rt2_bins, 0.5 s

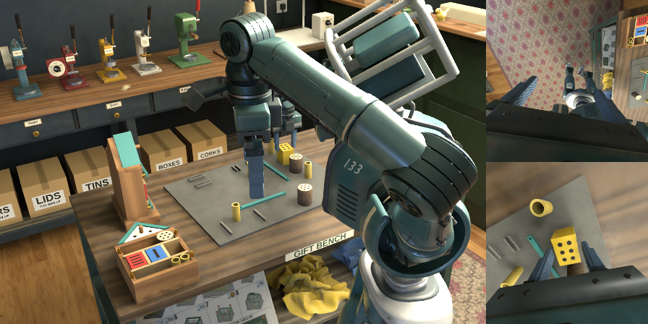R 146 -760 72, 0 0 -100, -96 -26 0, 54. L 327 228 535, 0 0 -100, 0 -100 0, 110. Base. Camera 370 937 935, -3 -88 -48, -100 7 -5

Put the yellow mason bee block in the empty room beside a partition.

0 128 128 127 127 128 128 221 128 128 128 128 128 128 0 128 128 128
